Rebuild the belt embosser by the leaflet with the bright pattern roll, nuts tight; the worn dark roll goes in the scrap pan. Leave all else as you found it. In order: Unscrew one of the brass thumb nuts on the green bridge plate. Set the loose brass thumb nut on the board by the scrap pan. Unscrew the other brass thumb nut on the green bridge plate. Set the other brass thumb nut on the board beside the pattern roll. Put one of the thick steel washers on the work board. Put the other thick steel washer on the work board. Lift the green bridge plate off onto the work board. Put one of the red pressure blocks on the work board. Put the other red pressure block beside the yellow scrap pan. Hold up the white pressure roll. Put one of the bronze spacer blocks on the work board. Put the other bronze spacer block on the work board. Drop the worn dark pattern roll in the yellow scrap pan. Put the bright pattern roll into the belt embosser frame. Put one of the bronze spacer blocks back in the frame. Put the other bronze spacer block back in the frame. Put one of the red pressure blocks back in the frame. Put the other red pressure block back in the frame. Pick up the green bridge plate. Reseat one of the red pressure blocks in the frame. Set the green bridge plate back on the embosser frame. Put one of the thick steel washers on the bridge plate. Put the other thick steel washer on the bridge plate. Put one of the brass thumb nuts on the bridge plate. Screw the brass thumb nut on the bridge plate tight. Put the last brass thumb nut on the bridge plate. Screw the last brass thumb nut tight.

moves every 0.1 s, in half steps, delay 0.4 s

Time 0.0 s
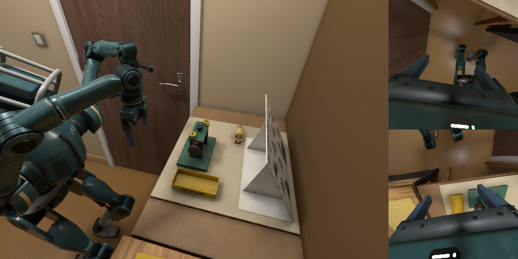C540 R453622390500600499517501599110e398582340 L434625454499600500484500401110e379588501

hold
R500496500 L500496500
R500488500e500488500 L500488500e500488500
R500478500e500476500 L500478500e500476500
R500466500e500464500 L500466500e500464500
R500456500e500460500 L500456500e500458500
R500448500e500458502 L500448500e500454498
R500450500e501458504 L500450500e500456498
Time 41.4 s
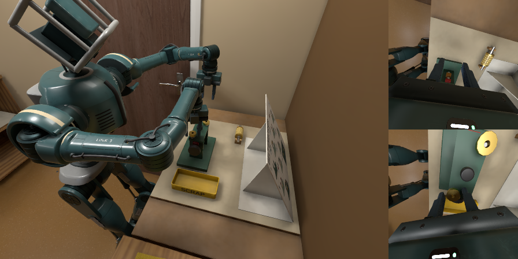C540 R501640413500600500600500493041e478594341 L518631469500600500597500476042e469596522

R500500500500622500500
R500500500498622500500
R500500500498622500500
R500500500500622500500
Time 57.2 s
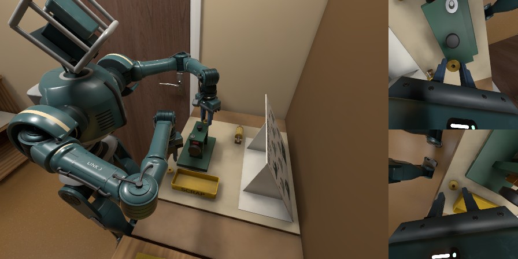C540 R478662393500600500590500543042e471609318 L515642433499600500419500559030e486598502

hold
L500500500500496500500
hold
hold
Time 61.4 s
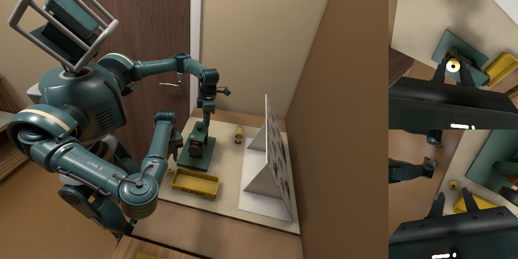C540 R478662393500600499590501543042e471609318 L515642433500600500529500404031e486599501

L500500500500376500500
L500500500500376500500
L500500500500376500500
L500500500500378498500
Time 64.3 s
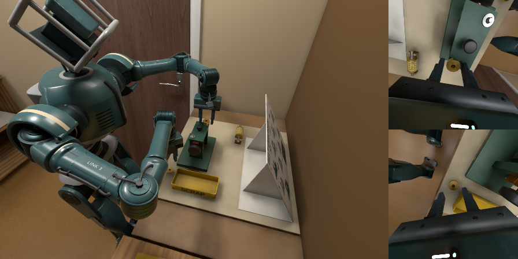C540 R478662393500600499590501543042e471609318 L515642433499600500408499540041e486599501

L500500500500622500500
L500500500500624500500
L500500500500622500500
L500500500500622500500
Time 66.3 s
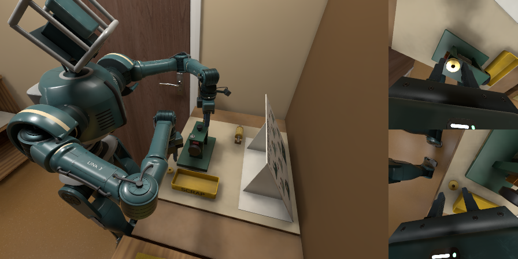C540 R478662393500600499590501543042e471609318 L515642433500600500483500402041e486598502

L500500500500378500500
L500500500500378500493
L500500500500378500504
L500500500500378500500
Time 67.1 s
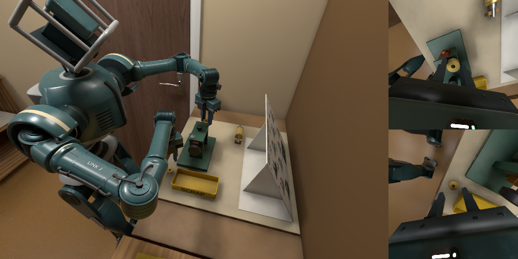C540 R478662393500600499590501543042e471609318 L515642433500600500582500443031e486599502

L500500498500376500500
L502500498500378500500
L502500500500380500500
L502500500500378500500
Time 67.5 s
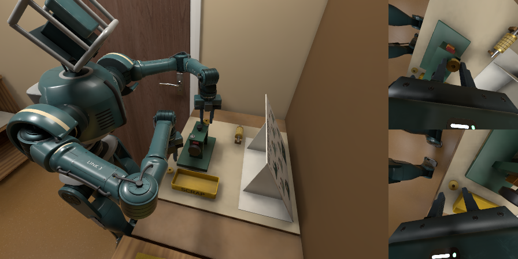C540 R478662393500600499590501543042e471609318 L515642433500600500596500528031e486598502

L502500500500378498500e500492502
L502500500500376498500
L502500500500376500500
L502500500500376500500
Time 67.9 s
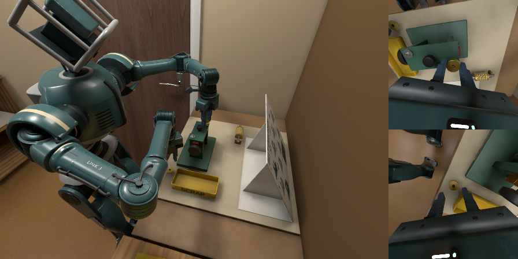C540 R477662393500600500590501543042e471609318 L515642433499600500538500592031e486599501

L502500500500378500500
L502500500500378500500
L502500500500378500500
L502500502502378500500
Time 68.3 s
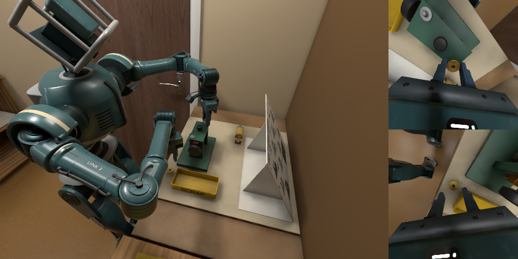C540 R478662393500600500590500543042e471609318 L515642433499600500452500588031e486598502

L502500502502384500500e500492502
L502500502500426500500
L500500502500472500500
hold
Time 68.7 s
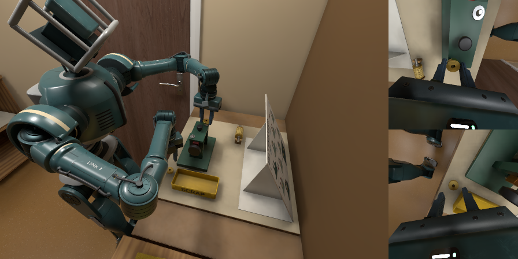C540 R478662393500600500590500543042e471609318 L515642433499600500402499518031e486598501

hold
L500500502500550500510
L500500502500600500500
L500500500500622500500
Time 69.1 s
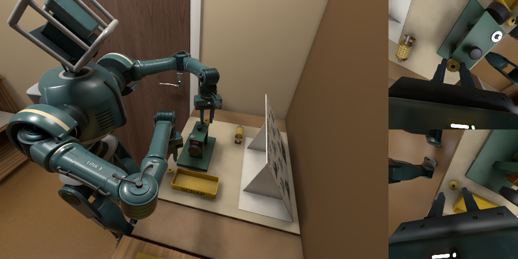C540 R478662393500600500590501543042e471609318 L515642433499600500401499485031e486597502

L500500498500622500500
L500500498500622500500
L500500500500622500500
L500500500500622500500
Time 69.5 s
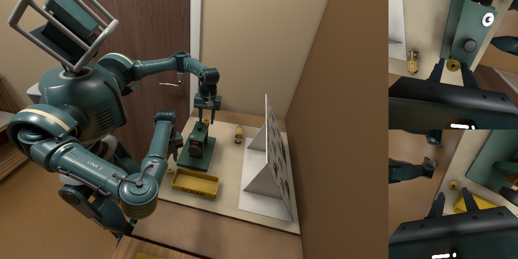C540 R478662393500600499590501543042e471609318 L515642433499600500408499540041e486598502

L500500500500624500500
L500500500500624500500e500494502
L500500500500622500500
L502498500500620500500
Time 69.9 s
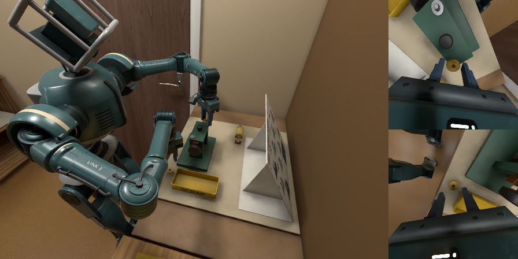C540 R478662393500600499590501543042e471609318 L515642433499600500474500597041e486599501

L500500500500622500500
L500500500500622500500
L500500500500622500500
L500500500500622500500
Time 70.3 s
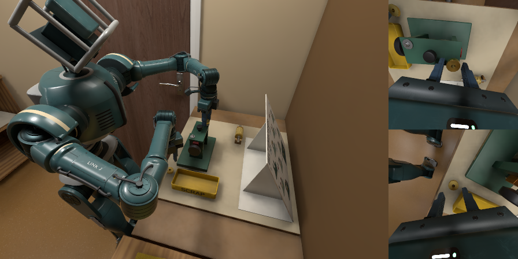C540 R478662393500600499590501543042e471609318 L515641433500600501559500580041e486598501

L500500500500624502500
L500500500500622502500
L500500500500622500500e500494500
L500500500500622500500
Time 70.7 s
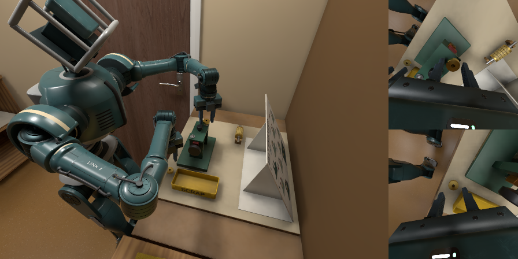C540 R478662393500600499590500543042e471609318 L515642433500600500600500504041e486599501

L500500500500622500500
L500502500500622502500
L500500500500622500500
L500498500500622500500
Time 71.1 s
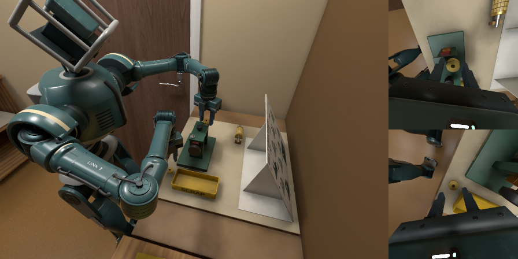C540 R478662393500600500590500543042e471609318 L515641433500600500566500425041e486598501

L500500500500606500484
L500500500500522500500
L500500500500434500500
L500500500500388500500e500492502
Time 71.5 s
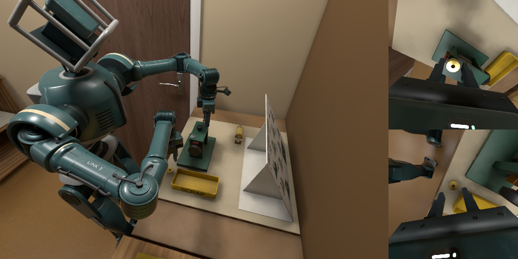C540 R478662393500600499590501543042e471609318 L515641433500600500483500402041e486599501

L500500500500378500500
L500500500500376500493
L500500500500376500504
L500500500500378500500
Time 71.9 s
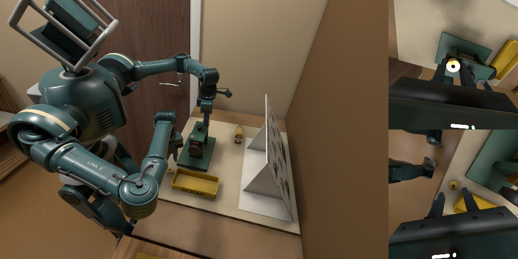C540 R478662393500600499590501543042e471609318 L515642433500600500506500400031e486599501

L500500500500378500500
L500500500500378500500
L500500500500378500500
L500500500500378500500
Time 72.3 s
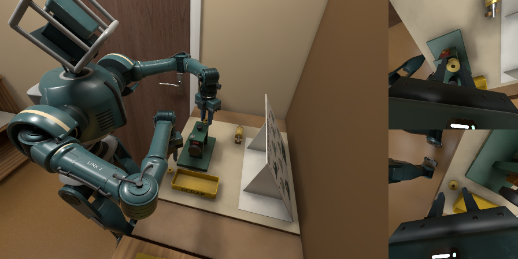C540 R478662393500600499590500543042e471609318 L515641433500600500582500443031e486598502

L500500500500376500500
L502500500500378500500e500490502
L502500500500378500500
L502500500500376498500
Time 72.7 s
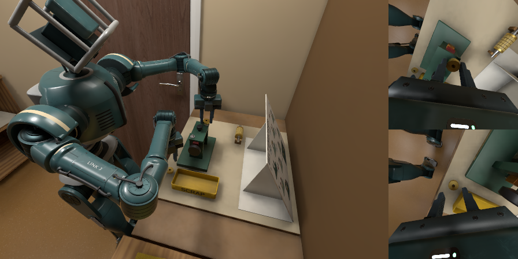C540 R478662393500600499590500543042e471609318 L515641433500600500596500528031e486599501

L502500500500376500500
L502500500500376500500
L502500500502378500500
L502500500502378500500
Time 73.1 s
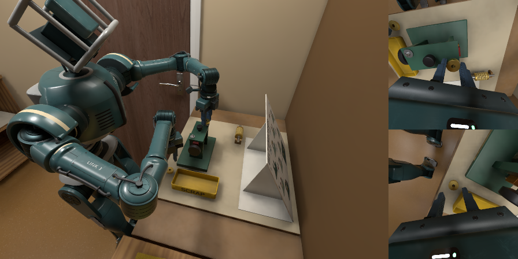C540 R477662393500600499590500543042e471609318 L515641433500600500538500592031e486598502

L502500500500378500500
L500500500500376500500
L500498500500378498500
L500496500502378500500
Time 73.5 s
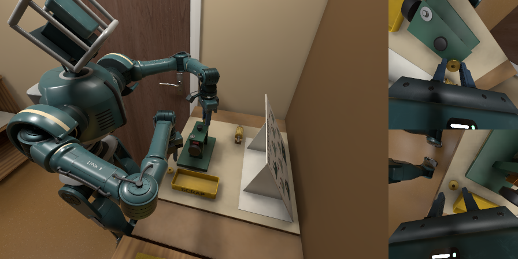C540 R478662393500600499590501543042e471609318 L515641433499600500452500588031e486598501

L500494500500386500500e502492500
L500496500500428500500
L500498500500472500500
hold
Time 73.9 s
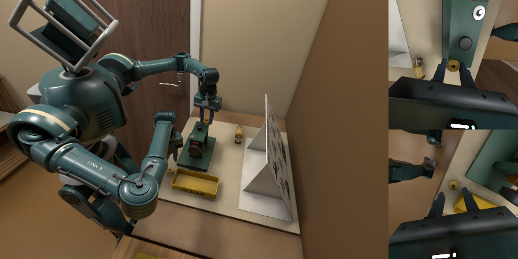C540 R478662393500600499590501543042e471609318 L515641433500600500402500517031e486598501

hold
L500474500
L500452500500506500500
L508454501500526500500
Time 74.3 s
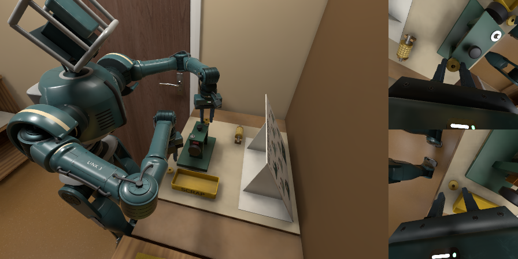C540 R478662393500600499590501543042e471609318 L515641433500600500401500484031e486597501

L518472504500552500500e500470496
L524498505500584500500e500476496
R500496500 L524520505500606500500
R504474502 L524536503500616500500
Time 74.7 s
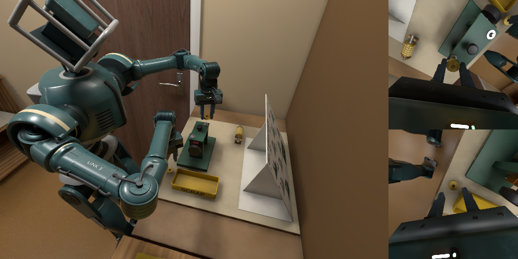C540 R478662393500600499590500543042e471609318 L516634433500600500400500492031e487594501

R509446507500502500487 L528542503500618500500
R524430519500514500500 L530546506500620500500
R539426531500530500500 L529546508500618500500
R553434545500548500500 L530544506500618498500
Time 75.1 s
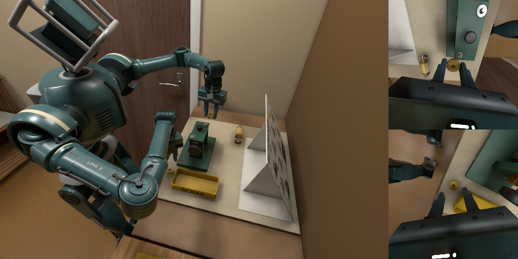C540 R478660393500600500590500543042e471608318 L521636434499600500419499559031e487593500

R564444554500560500500 L530544506500620498500
R568454556500562500500 L530544506500620500500
R566460552500558500500 L528546505500618500500e503508494
R552468540500544500500 L528544503500618500500e503508492
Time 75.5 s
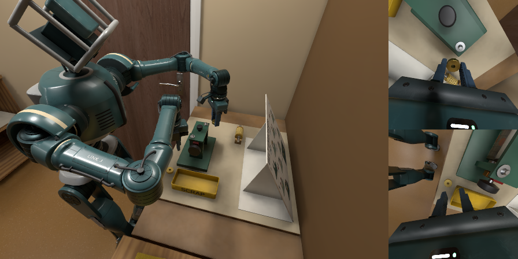C540 R485645399500600500597500523029e475600325 L527646435499600501493499600031e488598498

R535478528500530498500 L530542506500620500500
R518488516500516498500 L528540505500618500500
R509496507500508498500 L524542503500616500500
L522546503500602500500
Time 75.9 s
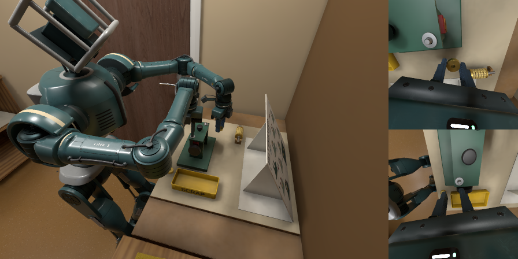C540 R498636410498600500598501483029e478594338 L533656436500600501572500570031e489601497

R502500500 L520552504500582500500
R500500500500500500500 L514562502500548500500
R500500500 L508566501
L502546500
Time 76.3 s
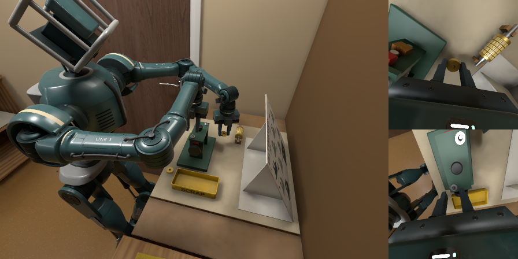C540 R501634413500600500597500475029e478593341 L539665437500600501600500495031e490604494

L500520500
L500506500
hold
hold
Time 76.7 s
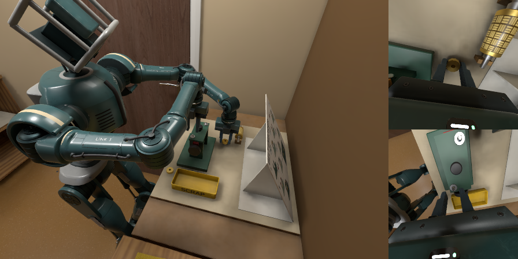C540 R501635413499600500597500475029e478593341 L541677437500600500597500474031e490610492

R500518500 L500502500500500500511
R500534500
R500542500
R500536498 L500494500
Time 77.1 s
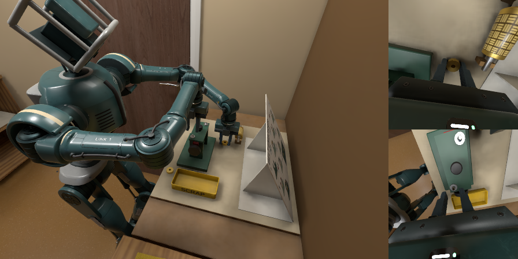C540 R501634413500600500597500475029e478593341 L541678437500600500597500475031e490610492

R500524500 L500470500
R500510500500500500481 L500444500
L500430500
L500432500
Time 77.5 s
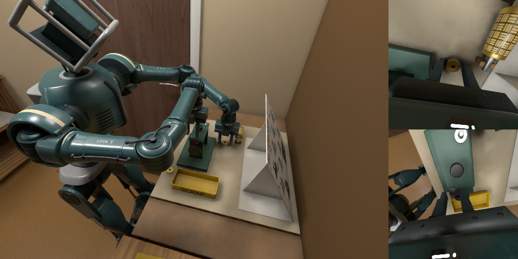C540 R501642412500600500597500475029e478597341 L541678437500600500597500474042e490610492

L500458500
hold
R500500500
hold
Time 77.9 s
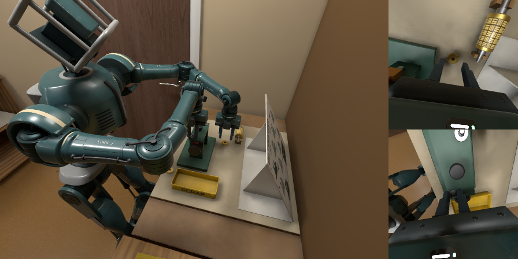C540 R501643412500600500597500475019e478597341 L541665437501600500597500475042e490604493

hold
R500476500
R502458496
R520466480
R543490459
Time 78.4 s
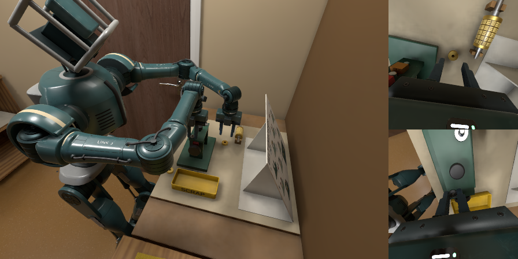C540 R501643412500600500597500475018e478597341 L541663437500600500597500475042e490604493

R559518441 L500500500
R566538433
R571546430
R571544430
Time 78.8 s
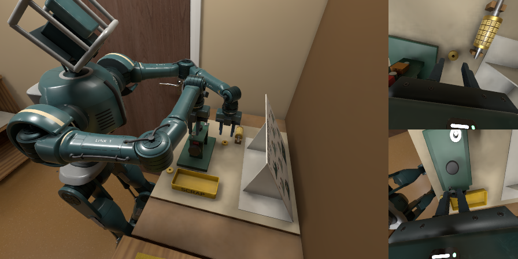C540 R505637408499600500597500475018e478594338 L541663437500600500597500475042e490604493

R571546430500500498500
R569548432 L500496500
R566554433 L500478500
R561564441 L496456500
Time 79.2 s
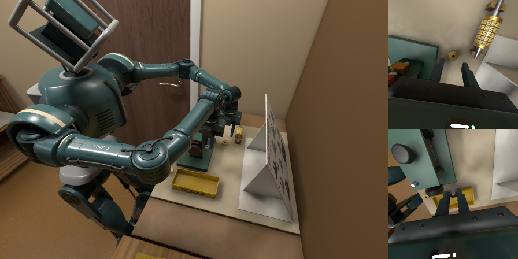C540 R520646394499600500597501475018e477598332 L541663437500600500597500475042e490604493

R548578453 L486432498
R534588466 L472416495500500502487
R520586480 L453418490
R509576493 L435430488
